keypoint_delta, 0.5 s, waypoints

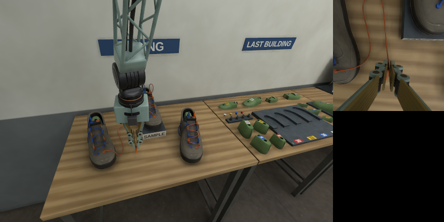R -122 517 488, -3 100 7, 99 1 17, 5. Camera 585, 2 56 83, 100 -3 0

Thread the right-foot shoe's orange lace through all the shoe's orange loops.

R496471426518498529507498509
